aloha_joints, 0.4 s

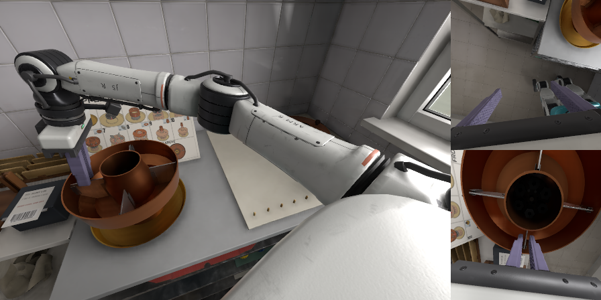R joints 93 2 -79 52 -90 87 -19, 589 35 1030, 8 22 -97, -93 36 0, 16. L joints -12 125 35 121 -52 87 -135, 331 290 1129, 0 0 -100, 0 -100 0, 128. Torso joints 387. Base. Head -40 40. Camera 136 -54 1366, 59 -49 -64, -64 -77 0
[-0.217, 2.177, 0.603, 2.112, -0.901, 1.522, -2.365, 1.00, 1.615, 0.039, -1.380, 0.904, -1.574, 1.523, -0.333, 0.13, 0.387, 0.000, 0.000, 0.000, -0.690, 0.697]

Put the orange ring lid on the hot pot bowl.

[-0.218, 2.177, 0.603, 2.111, -0.901, 1.522, -2.365, 1.00, 1.713, 0.100, -1.334, 0.929, -1.521, 1.630, -0.340, 0.33, 0.387, 0.000, 0.000, 0.000, -0.690, 0.697]
